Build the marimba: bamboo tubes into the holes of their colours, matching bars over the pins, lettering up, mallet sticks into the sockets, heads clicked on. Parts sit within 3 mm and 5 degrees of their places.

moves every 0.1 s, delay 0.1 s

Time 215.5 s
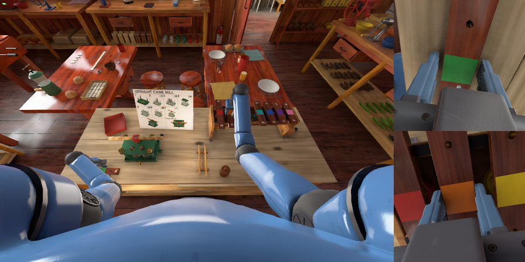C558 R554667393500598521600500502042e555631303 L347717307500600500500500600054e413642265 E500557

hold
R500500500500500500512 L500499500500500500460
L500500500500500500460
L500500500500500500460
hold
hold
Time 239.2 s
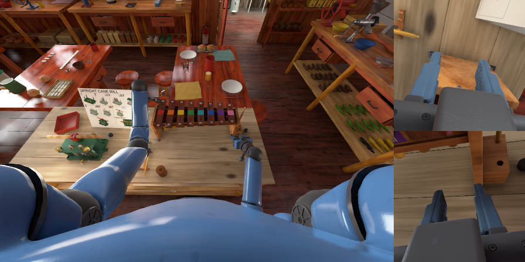C558 R560682358486560579599504515039e553651233 L413665382476597498492500600049e439627306 E500557

R462501484485502499500
R458501483484502498500
R456501482483502498500
R454502480482503498500
R452501480482503498500
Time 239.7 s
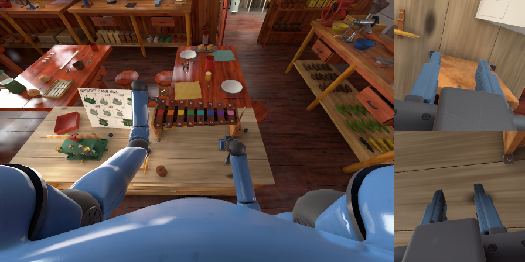C558 R538683349491580559599504510039e557652237 L413665382476597498492500600049e439627306 E500557

R451502479481502498500
R453503479481502498500
R455504480482502499500
R464505484486502499500
R475506489490501499500
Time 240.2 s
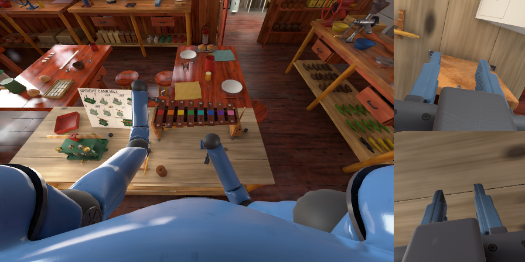C558 R513684337499595530600501503039e551652253 L413665382476597498492500600049e439626306 E500557

R487504494494500500500
R496501498
hold
hold
hold
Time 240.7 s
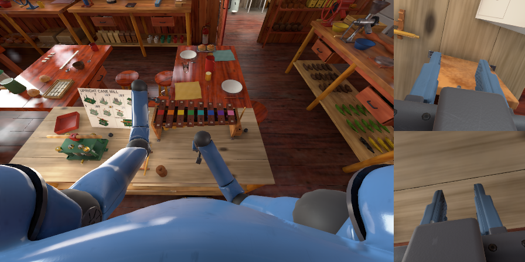C558 R507686334500598521600500502039e548651257 L413665382476597498492500600049e439627306 E500557

hold
B500502500
B500507500
B500515500
B500523500
B500530499
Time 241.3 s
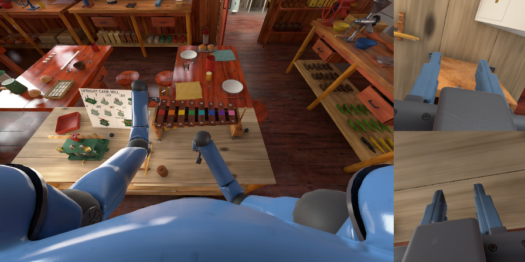C558 R506686334499598521600500502039e546651257 L413665382475597498492500600049e437627306 E500557

B500537499
B500543500
B500548500
B500552499
B500555499
